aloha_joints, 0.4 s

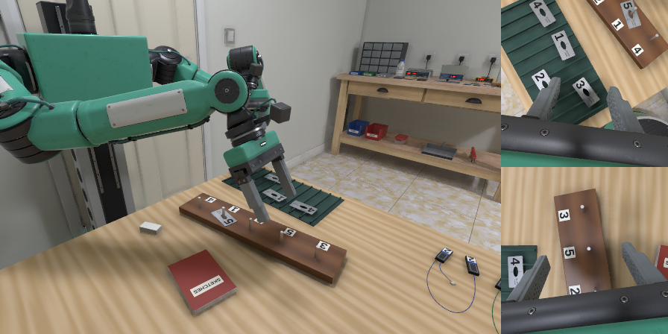R joints 80 -1 -66 54 -131 78 37, 817 71 99, 49 12 -86, 23 -97 0, 92. L joints 53 43 -35 118 63 -97 19, 592 210 135, 43 -27 -86, -56 -83 -2, 60. Torso joints 515. Camera 1091 -252 362, -66 62 -42, 68 74 2
[0.923, 0.746, -0.608, 2.066, 1.106, -1.697, 0.331, 0.54, 1.390, -0.022, -1.159, 0.937, -2.286, 1.356, 0.644, 0.83, 0.515]

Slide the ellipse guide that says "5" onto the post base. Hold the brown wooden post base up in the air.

done
